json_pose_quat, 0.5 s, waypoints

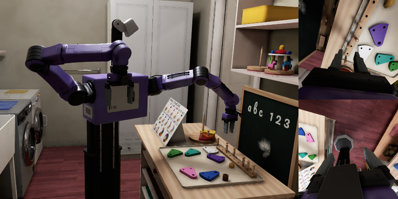R 393 -178 1256, -1 0 -100, 0 -100 0, 94. L 318 694 952, 0 1 -100, -19 -98 -1, 36. Base. Camera 1365 -747 1505, -78 59 -21, 59 80 3
{"right": {"position": [0.393, -0.178, 1.256], "rotation": [0.002, -1.000, -0.001, 0.003], "gripper": 0.094}, "left": {"position": [0.318, 0.694, 0.952], "rotation": [0.003, -0.996, 0.094, 0.003], "gripper": 0.036}, "base": [0.000, 0.000, 0.000]}

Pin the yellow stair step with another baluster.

{"right": {"position": [0.386, -0.175, 1.259], "rotation": [0.000, -1.000, -0.001, 0.000]}, "left": {"position": [0.310, 0.697, 0.952], "rotation": [0.002, -0.996, 0.093, -0.001]}, "base": [0.003, 0.000, -0.001]}
